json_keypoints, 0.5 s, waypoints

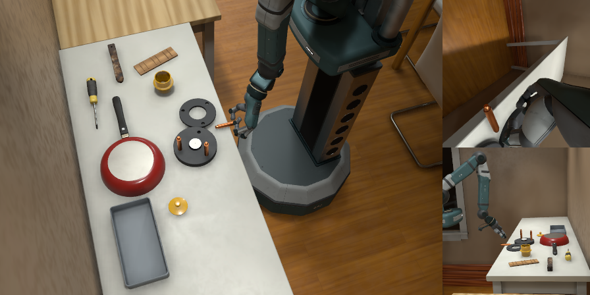R 430 153 42, 63 -33 -70, 16 94 -30, 14, tips 17 26 106, 17 67 108, 7 43 74. Base. Camera 793 875 1293, -21 -46 -87, -92 39 2
{"arm": {"points": [354.8, 193.2, 126.4, 427.4, 137.0, 47.3, 432.9, 169.4, 36.9], "thumb": [17.2, 25.9, 106.1], "index": [17.3, 67.2, 107.7], "middle": [6.6, 43.4, 74.3]}, "base": [0.0, 0.0, 0.000]}

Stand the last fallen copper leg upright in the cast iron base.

{"arm": {"points": [341.6, 180.6, 109.3, 412.3, 121.2, 30.7, 416.2, 153.2, 17.8], "thumb": [17.2, 25.3, 106.5], "index": [17.2, 67.6, 107.8], "middle": [6.6, 43.4, 74.4]}}
